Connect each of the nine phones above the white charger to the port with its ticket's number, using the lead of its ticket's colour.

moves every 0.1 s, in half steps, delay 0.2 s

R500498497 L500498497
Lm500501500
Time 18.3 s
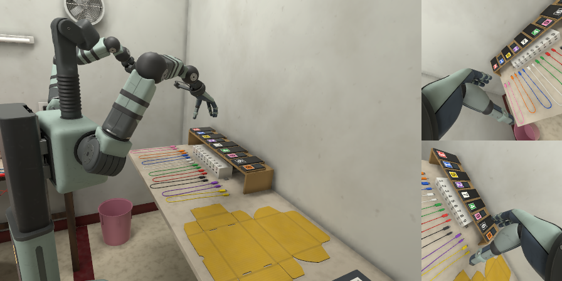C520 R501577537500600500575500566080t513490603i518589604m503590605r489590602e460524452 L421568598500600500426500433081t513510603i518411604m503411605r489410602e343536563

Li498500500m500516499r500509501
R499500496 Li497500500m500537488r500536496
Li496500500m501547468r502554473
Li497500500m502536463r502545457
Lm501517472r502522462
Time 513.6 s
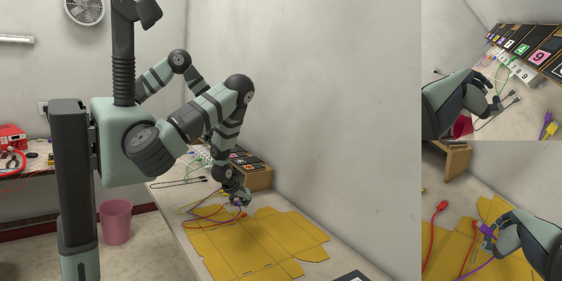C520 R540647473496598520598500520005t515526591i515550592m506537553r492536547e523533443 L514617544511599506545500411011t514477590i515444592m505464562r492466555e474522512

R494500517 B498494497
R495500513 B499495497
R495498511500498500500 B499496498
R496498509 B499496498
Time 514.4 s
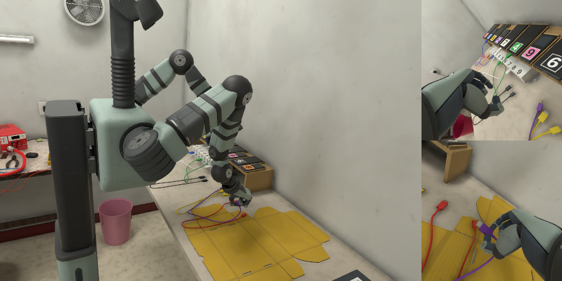C520 R540647473496598521598500520005t515526591i515550592m506537553r492536547e521534440 L516617537511599505543500410011t514477590i515444592m505464562r492466555e476522507

hold
Rt500516492
hold
hold
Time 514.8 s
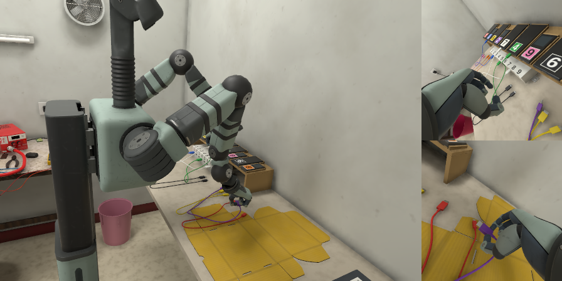C520 R540647473496598521598500520005t515526591i515550592m506537553r492536547e521534440 L517617537511599505543500410011t514477590i515444592m505464562r492466555e476522506

hold
hold
L510504510500494500500
L523510525500486500500
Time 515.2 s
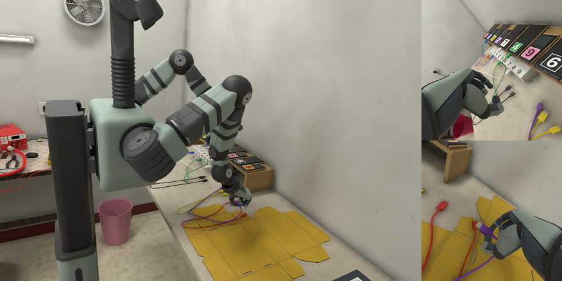C520 R540647473496598521598500520005t514526591i515550592m506537553r492536547e521534440 L517617537511599505543500410011t514477590i515444592m505464562r492466555e476522506

L539516539500480500500
L551522550500474500500
L557526559500468500500
L558528562500466500500e556614485
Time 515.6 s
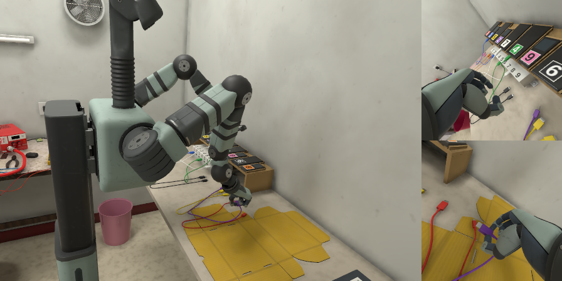C520 R540647473496598521598500520005t514526591i515550592m506537553r492536547e521534440 L522619542510599506552500414011t514477590i515444592m505464562r492466555e481528507

L550538535500468498500
L535548499500472498500
L501546459500482498500
L469538426
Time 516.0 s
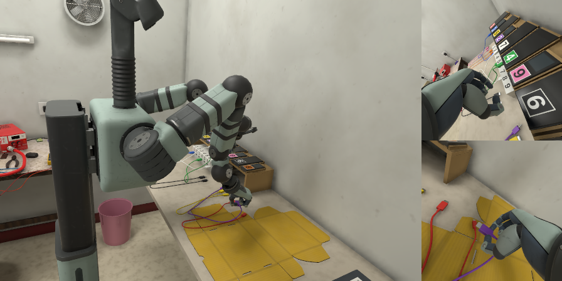C520 R540647473496598521598500520005t514526591i515550592m506537553r492536547e521534440 L534627554508599508571500430011t514477590i515444592m505464562r492466555e492551505

L453536414
L452544418
L464560439
L476576460
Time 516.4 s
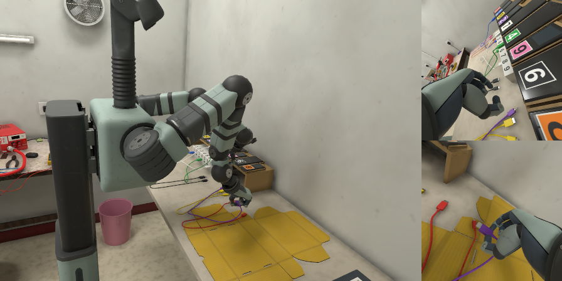C520 R540647473496598521598500520005t514526591i515550592m506537553r492536547e521534440 L532635543508599509577500436011t514477590i515444592m505464562r492466555e493554502

L486576479
L495566493
L498548500
L496534499
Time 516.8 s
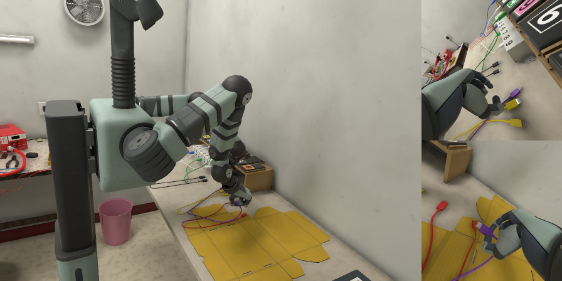C520 R540647473496598521598500520005t514526591i515550592m506537553r492536547e521534440 L525652531508599509577500436011t514477590i515444592m505464562r492466555e494560502

L496518501
hold
hold
hold
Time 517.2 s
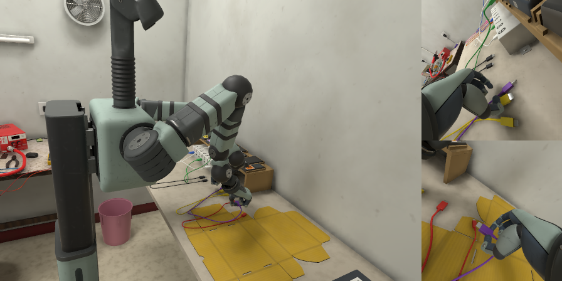C520 R540647473496598521598500520005t514526591i515550592m506537553r492536547e521534440 L525660531508599509577500436011t514477590i515444592m505464562r492466555e495567502

hold
L504500499501504496500
L512502501502510492500
L511502504501516488500
L509502504501520484500
